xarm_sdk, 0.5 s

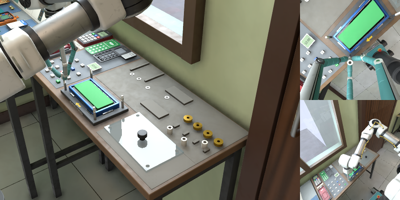R 371 166 72, 0 0 -100, -93 -36 0, 13, tips 0 -12 199, 12 6 199, -12 6 199. Base. Camera 42 -926 782, 42 69 -59, 86 -51 1
arm.set_servo_cartesian([371.3, 165.9, 72.4, 179.9, 0.1, -69.1])
arm.set_gripper_position(64)
arm.move_thumb(0.0, -12.3, 199.0)
arm.move_index(11.6, 6.3, 199.0)
arm.move_middle(-11.9, 6.4, 198.9)
base.move(0.0, 0.0, 0.0)

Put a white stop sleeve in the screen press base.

arm.set_servo_cartesian([371.1, 165.7, 67.9, 179.9, 0.1, -69.1])
arm.set_gripper_position(0)
arm.move_thumb(0.0, -8.6, 197.6)
arm.move_index(8.3, 3.5, 197.8)
arm.move_middle(-8.5, 3.7, 197.8)
base.move(0.0, 0.1, 0.0)
